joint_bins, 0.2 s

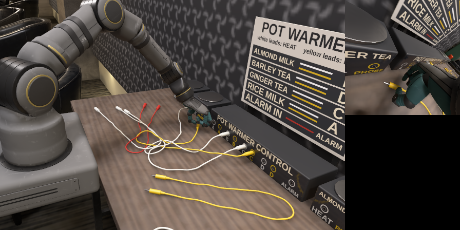R joints -35 55 -15 82 -39 39 113, 576 128 833, 8 6 -99, 59 -81 0, 11, tips 15 23 90, 14 57 91, 5 36 62. Torso joints 571. Base. Camera 93 -596 1301, 41 80 -45, 90 -44 5

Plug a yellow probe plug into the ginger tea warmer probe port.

128 128 128 130 126 123 126 35 128 128 128 128 128 128 128 128 128 128 128 128 128
